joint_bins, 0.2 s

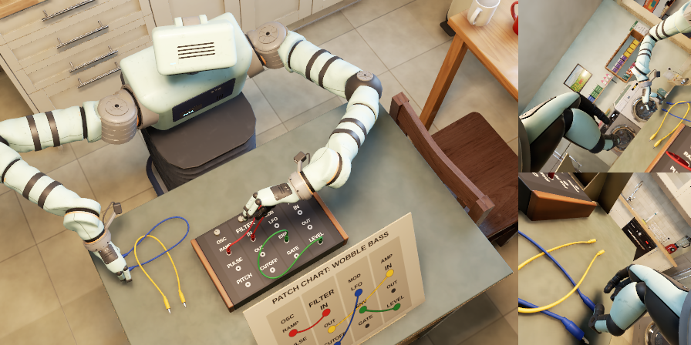R joints 107 125 -96 135 92 -55 53, 440 -389 29, 0 0 -100, 100 4 0, 12, tips 14 22 90, 15 57 91, 5 37 63. L joints 113 48 -64 78 -48 56 112, 558 -76 245, 4 -58 -81, 12 81 -58, 12, tips 13 -22 105, 13 -56 106, 5 -37 62. Torso joints 124. Base. Camera 988 -278 1414, -40 21 -89, 49 87 -2

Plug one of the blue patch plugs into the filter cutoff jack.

121 125 121 129 110 140 134 38 128 128 128 128 128 128 128 128 128 128 128 128 128 128 128 128 39 128 128 128 128 128 128 128 128 128 128 128 128 128
